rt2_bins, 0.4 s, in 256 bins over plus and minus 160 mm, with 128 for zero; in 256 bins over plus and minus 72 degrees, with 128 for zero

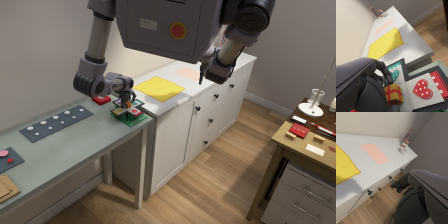R 623 -14 195, 0 0 -100, 100 0 0, 96, tips 15 -12 123, 26 105 124, 5 106 125, -16 106 122, -40 102 103. L 341 322 60, 0 0 -100, -100 6 0, 25, tips 15 -18 108, 23 -74 110, 5 -44 72, -11 -40 64, -27 -38 58. Base. Camera -777 -267 872, 80 25 -55, 36 -93 10

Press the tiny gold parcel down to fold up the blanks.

0 128 128 128 128 128 128 0 128 128 128 128 128 128 128 128 128 128 128 128 128 128 128 128 128 150 128 128 128 190 128 128 128 128 128 128 128 128 129 128 128 128 128 128 128 128 128 128
